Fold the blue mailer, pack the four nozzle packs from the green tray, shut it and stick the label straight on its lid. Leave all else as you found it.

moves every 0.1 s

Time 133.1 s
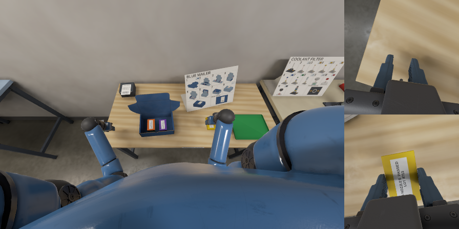C561 R565681332501595531600499499056e550655242 L394693325494596528598500520030e440655243 E490560

R447497503500498501500
R447497503500498501500
R447497503
R446497503500498501500
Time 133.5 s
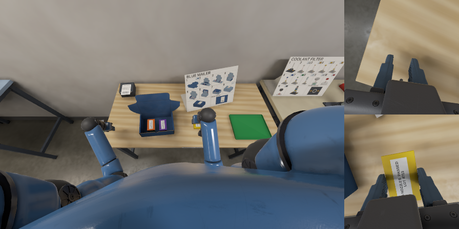C561 R542681334500595531600499501056e554655242 L394693325494596528598500520030e440655243 E490560

R446497504
R447498504500498501500
R446498503
R446498503500498500500
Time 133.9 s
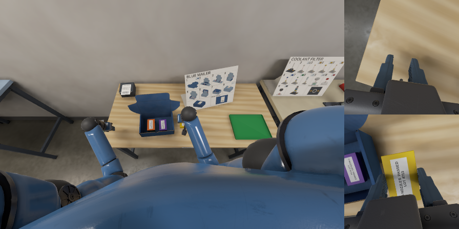C561 R521680335500595531600499503056e553656250 L394693325494596528598500520030e440655243 E490560

R446499504
R447500504500498501500
R447504504500498501500
R448509504500498501500
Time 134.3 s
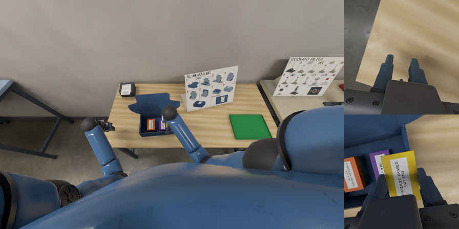C561 R498681337499595531600499506056e545655261 L394693325494596528598500520030e440655243 E490560

R456519505500498501500
R470532507501498501500
R483536507
R494532504500499500500
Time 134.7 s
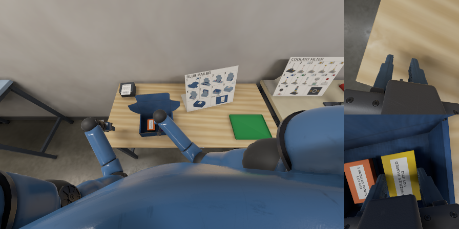C561 R484696340498595531600499509056e540654265 L394693325494596528598500520030e440655243 E490560

R499521501
R500509500
hold
hold
R500500500500500500518
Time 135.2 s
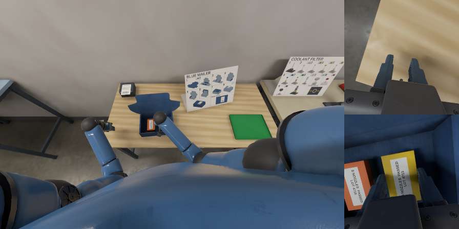C560 R484700340498595531600500509056e540654265 L394693325494596528598500520030e440655243 E490560

hold
hold
hold
hold
hold
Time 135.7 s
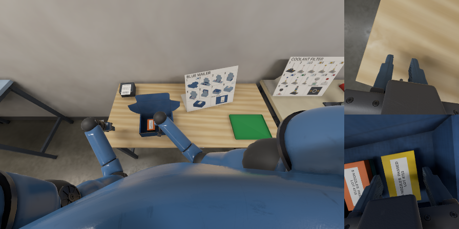C560 R484700340498595531600500509074e540654265 L394693325494596528598500520030e440655243 E490560

hold
hold
R500490499 L502491505503507500500
R500474497 L504476514509520500500
R500464496501500501500 L506466520513528499500
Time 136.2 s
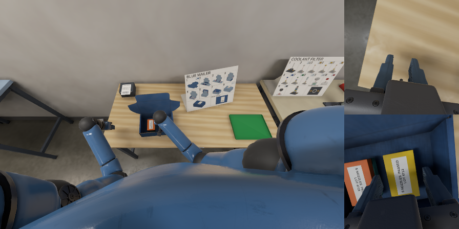C561 R484697339498595531600500509074e540654265 L394690327497595532599500511030e439655244 E490560

R500461498503500501500 L507463522514530499500
R500470499504500500500 L508463522514531499500
R500486500 L508463521514531499500
L506471516511524499500
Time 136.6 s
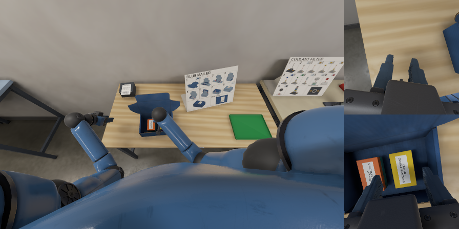C560 R484682339497594535600500509074e539654265 L398674336517586548594501465030e432653251 E490560

L503487507
L501497501501502500500
hold
hold
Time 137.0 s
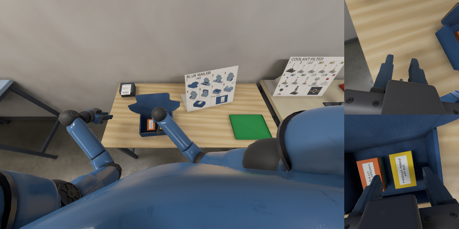C561 R484682339497594535600500509074e539654265 L399668339525582551587504451030e431652252 E490560

L500500500 B498502496
B493508485
B485516470
B479523457
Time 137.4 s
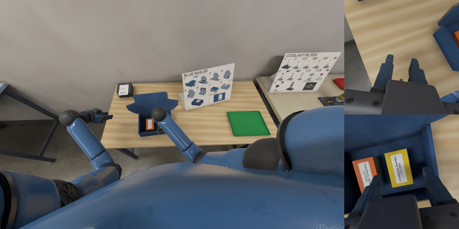C561 R483683338497594534600500509074e538653263 L398669338525582551587504451030e430652251 E490560

B475528449
B474530446
B476528448
B480523456
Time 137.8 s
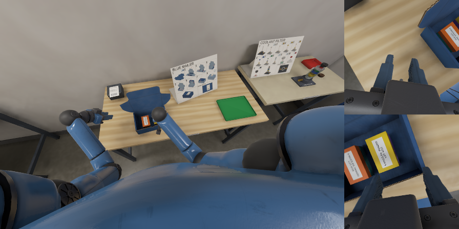C560 R484682339497594535600500509074e539654264 L399668340525582551587504451030e430652253 E490560

B486516469
B493508485
hold
hold
